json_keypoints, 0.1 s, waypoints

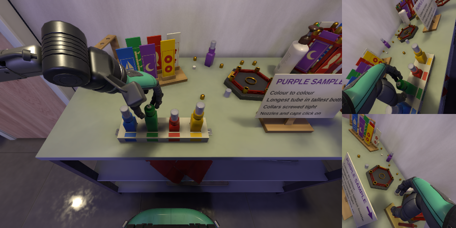R 539 -526 1050, -1 0 -100, 87 49 0, 38, tips 15 20 124, 23 73 125, 6 73 125, -10 40 66, -21 39 60. L 416 63 928, 0 0 -100, -80 61 0, 35, tips 15 -22 125, 24 -72 126, 6 -72 125, -10 -40 66, -21 -39 59. Base. Head 0 40. Camera 170 0 1221, 62 0 -79, 0 -100 0
{"right": {"points": [539.5, -526.2, 1169.6, 513.4, -540.0, 1049.7, 563.7, -511.4, 1049.4], "thumb": [15.3, 20.5, 124.3], "index": [23.4, 73.3, 125.4], "middle": [6.3, 73.4, 125.1], "ring": [-9.6, 39.6, 65.6], "little": [-21.4, 39.4, 59.7]}, "left": {"points": [416.6, 62.9, 1048.5, 394.4, 79.6, 928.5, 438.2, 46.2, 928.4], "thumb": [15.2, -21.7, 124.6], "index": [24.1, -71.8, 125.8], "middle": [6.5, -71.9, 125.1], "ring": [-9.7, -40.2, 65.7], "little": [-21.3, -38.9, 59.4]}, "base": [0.0, 0.0, 0.000], "head": [0.000, 0.705]}

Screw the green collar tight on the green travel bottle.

{"right": {"points": [538.6, -525.4, 1170.1, 512.9, -540.4, 1050.3, 563.6, -511.6, 1050.0], "thumb": [15.3, 21.0, 124.1], "index": [23.5, 73.6, 125.1], "middle": [6.1, 73.0, 125.0], "ring": [-9.7, 39.5, 65.7], "little": [-21.1, 39.5, 59.0]}, "left": {"points": [417.5, 62.7, 1048.6, 389.9, 68.5, 928.6, 444.5, 56.6, 928.5], "thumb": [15.3, -21.8, 124.6], "index": [24.1, -71.9, 125.8], "middle": [6.5, -72.0, 125.1], "ring": [-9.7, -40.1, 65.2], "little": [-20.8, -38.9, 59.1]}, "base": [-0.1, -0.1, 0.000], "head": [-0.008, 0.700]}
